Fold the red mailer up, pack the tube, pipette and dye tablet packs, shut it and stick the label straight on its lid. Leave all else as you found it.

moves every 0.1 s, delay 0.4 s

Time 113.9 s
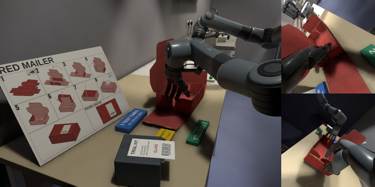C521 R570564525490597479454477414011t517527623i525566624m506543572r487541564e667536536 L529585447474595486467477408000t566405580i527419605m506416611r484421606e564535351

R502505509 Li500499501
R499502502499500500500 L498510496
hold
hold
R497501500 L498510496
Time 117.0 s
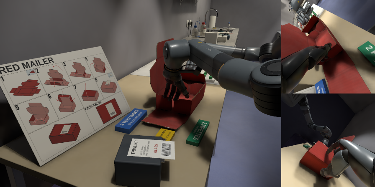C521 R564580516465567435468426441034t517512624i527581625m506544575r487540567e661553523 L528585444474595486466477409000t566405580i527419605m506415611r484421606e564534349

R491504488508500496500t500504500i500496500
R492504490510500495500t500510499i499491499m500500497r500500498 L498511498
R493505491512500494500t501518497i499483497r500500497e502492508
R493505492513500493500t501512498i499489498m500500497r500500497
R494506494514500492500t501504500i500496500m500500497r500500497
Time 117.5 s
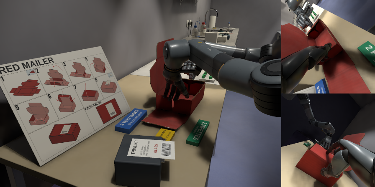C521 R560581507470575442464434434031t517514624i526579625m506544575r487540567e661554522 L528584444474595485466477409000t566405580i527419605m506416611r484421606e564534349

R495506495514500492500t500501500
R496507497514500492500t500499500m500500501r500500501 Lm500498501
R496508497514500492500t500497501i500503501m500500505r500500504
R497508499514500493500i500503501
R497507500512500493500t500501500i500499500
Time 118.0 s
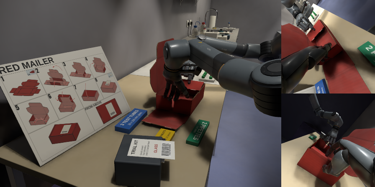C521 R558583504481590462457457421016t517524623i526569624m506544570r487540562e660549526 L528584444474595486467477409000t566405580i527419605m506416611r484421606e564535349

R498506501508500495500t500507499i499494499m500500499r500500499
R499505502505500497500i499493499m500500497r500500498
R499505503
R499505503502500499500i500494499
R499505504r500500499
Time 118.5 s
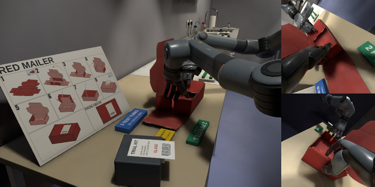C521 R558586503492598483453481414018t517522623i526570624m506544575r487540566e657545528 L528585444474595486467477409000t566405580i527419605m506415611r484421606e564535349

R500504504499500500500 Lm500499500
R500504506498500501500
R501504507497500501500
R501504507496500502500 Lm500499501
R501504506494500502500i500492499 L499510499
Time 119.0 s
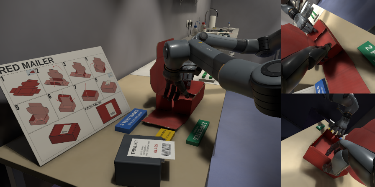C521 R558587504493599486453484413015t517526623i526570625m506544572r487540564e657544529 L528585444474595486467477409000t566405580i527419605m506415611r484421606e564535349

R501506506492500503500
R501507506491500504500m500499499 Lm500499502
R501508506491500504500t501504500
R501509505493501503500i500494498
R500509504502501498500
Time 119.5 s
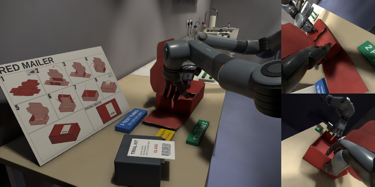C521 R558586505489597477454474415015t517525623i526569625m506545572r487540563e659546528 L527585444474595485467477408000t566405580i527419605m506416610r484421606e564535349

R499509503511500492500 Lm500498501
R499509502516500490500
R499509501518500490500
R499509501518500489500t500502499
R499508501518500489500
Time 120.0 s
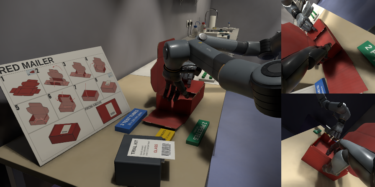C521 R558587505489597478454475415016t517525623i526570625m506546571r487540563e659546528 L528585444474595485467477408000t566405580i527419605m506416611r484421606e564535349

R499508501518500490500t500502500
R498507501518500490500t500501500i500497500
R498507501518500490500
R498507501515500491500 L499510499
R499506503502500498500 Lm500497501
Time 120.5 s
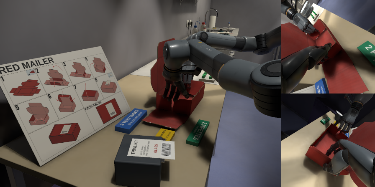C521 R559588505507599511453513413010t517528623i525566623m506544571r487540563e651540530 L528585444474595485467477409000t566405580i527419605m506416611r484421606e564535349

R501504505487500506500
R502503507479500511500t500502500
R502502508478500512500e525508504 Lm500498501
R500502505486500507500t500503499i499495499
Rt500505499i499494499 Lm500499501
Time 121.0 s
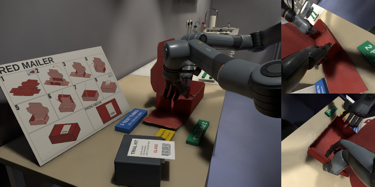C521 R558589504512597520454524414010t517528623i525565624m506544571r487540563e648539529 L527585444474595486467477409000t566405580i527419605m506415611r484421606e564535349

Rt501508498
R499503502499500500500t501509498i500494499m500500499r500500499
Rt501511497i500493498 Lm500500501
R499503502498501501500t501512498i499492498
R499502503492501504500t501513497i499491497m500499499r500500499
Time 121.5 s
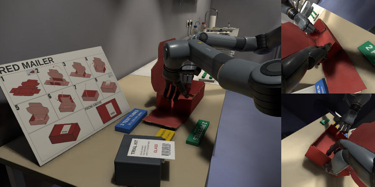C521 R559589505502600501453502412010t517527623i525564624m506544571r487541563e654541530 L527585444474595485467477408000t566405580i527419605m506415611r484421606e564534349

R500501504484500507500t501514496i499491497
R500501505481500509500t501516496i499491497m500499498
R501502506481501510500t502518495m500499498r500500499
R500503505487501507500t502520494m500499498
R499504504495501502500t502522494i499491497m500499498
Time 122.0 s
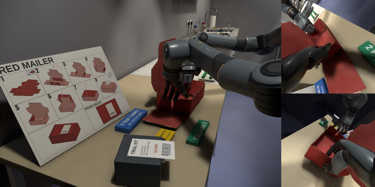C521 R559588505496599491453490412010t517527623i525561623m506546572r487541562e657543529 L527585444474595485467477408000t566405580i527419605m506415611r484421606e564534349

R498504502505501496500t502523493i499490496r500501499
R498504500512500493500t502524493i499489496
R497504499515500491500i499488496m500498498
R497503499516500491500t503523492i499487495m500499498r500500499
R497503498517500491500i499486494m500499498
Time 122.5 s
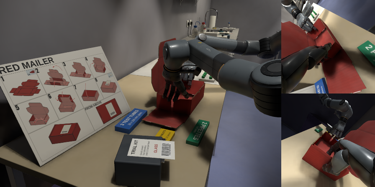C521 R559588505490597480454477414011t517527623i525560623m506549573r487541561e659545529 L527585444474595485467477408000t566405580i527419605m506416611r484421606e564534349

R496504498518500490500t503524492i499484494m500499498r500500499
R496504497518500490500t503524491i499484494m500499498
R496504497517499491500t503525491i499484494m500499498r500500499 Lm500498501
R497503498510499495500t503526490m500499498 Li500498501
R497503499501500500500t504527489i499485494m500499498 Lm500497501
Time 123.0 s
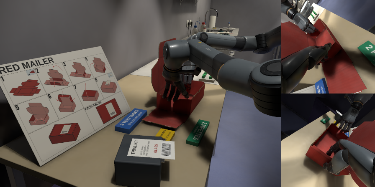C521 R559589506507599511453513413005t517531623i525558622m506547570r487542559e652539530 L527585444474595485467477409000t566405580i527419605m506416611r484421606e564534349

R498502500490500505500t504528488i499485493m500499498r500501499
R499502502482499509500t504529488i499484493m500500498
R499502502482499510500t504530487i499484492m500500498
R499503501487500507500t504531487i498483492r500500499 Lm500497500
R498503501492500504500t504531487i498482491m500499499
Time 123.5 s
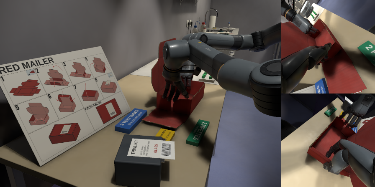C521 R559589506512597520453523415002t516531623i524555622m506545567r487542558e649538530 L527585444474595485467477408000t566405580i527419605m506416611r484421606e564534349

R498504501
R498504501 Lm500498501
hold
R498504501497500501500t504532486m500498499 Li500497501m500499501
R499505502494500502500
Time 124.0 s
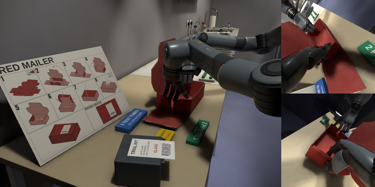C521 R559589506502600502453503412004t516530623i524554622m506549567r486542557e654541530 L527585444474595485467477408000t566405580i527419605m506415610r484421606e564534349

R499507504491501504500i499484491
R499508505490501505500i499484492m500498499 Lm500499501
R500509506489501505500m500498500
R500511507489501505500m500498500
R500512508489501505500t504532487i498480489m500498500 Lm500500501
R500513508
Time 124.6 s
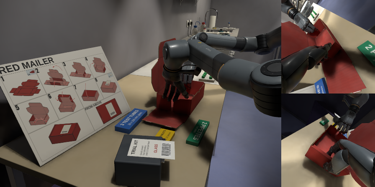C521 R559589506499600496452496412005t516530623i524554622m506550568r486542557e656542530 L527585444474595485468477408000t566405580i527419605m506415611r484421606e564534349

R499514507494501501500 Li500499502
R499514507
R499514507496501500500
Rm500496499 Li500498501
hold
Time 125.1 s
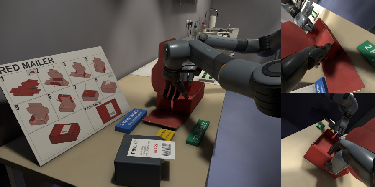C521 R559588506492599486453483413007t517529623i524553622m506553570r486542557e658544529 L527585443474595485468477408000t566405580i527419605m506415611r484421606e564534349

Rt504530488i499483490 Lm500501500
R500515507t502523492i499490494r500501499 Li500497501
R500516507t502518495i500494497
R500517507t502515496i500497499 Lm500500499
R500518507t501513497i500499500
Rt501511497i500501500
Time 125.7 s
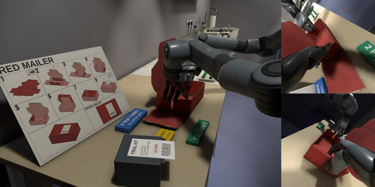C521 R559588506491599485453483413007t517529623i524553622m506553570r486543557e659544529 L527585443474595485468476408000t566405580i527420605m506415612r484421606e564534349

R500519507t501510498
Rt500509498i500501500
hold
Rt500509498 Lm500499500
Ri500499500
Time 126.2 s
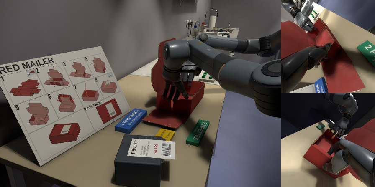C521 R559588506490598485453482413010t517528623i524556623m506552569r486543556e659544529 L527585443474595484468476408000t566405580i527419605m506416611r484421606e564534349

Rr500499501
Li500497502
Rt501509499i500499500 Lm500500501
hold
Rt501510498m500497501
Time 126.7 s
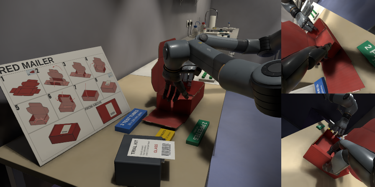C521 R559588506490598485453482413012t517527623i525558623m506552569r486543556e659544529 L527585443474595484468476408000t566405580i527419605m506415610r484421606e564534349

R500518508498501498500t501519495i499490496m500496502r500500502 Li500497501
R500518507500501497500t503530489i498479490
R500518507501501496500t504535486i498475487m500497501r500500501
R500517507501501496500i498480489r500500499
R500515507503501495500r500500498 Lm500499500
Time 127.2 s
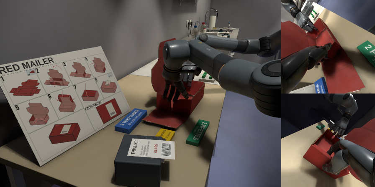C521 R559588506490598485453482413012t517526624i525559624m506551569r486542557e659544529 L527585443474595484468476408000t566405580i527419605m506415611r484421606e564534349

R500512506506501493500m500498500
R499509505508501492500
R499506505508500492500e490491503 Lm500499500
R499506504502500497500m500498500
R500508505493500503500
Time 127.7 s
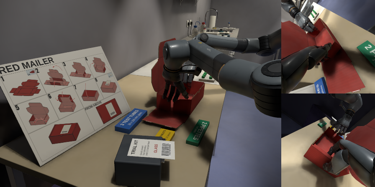C521 R559589506496600495452494412005t517530623i524551621m506551568r486542557e656542530 L527585443474595484468476408000t566405580i527419605m506416611r484421606e564534349

R501510505488500506500 L500509500i500498501
R501513506486500506500 L500509500
R501515506489500504500
hold
R501515505496501500500 Lt501500500i500499501
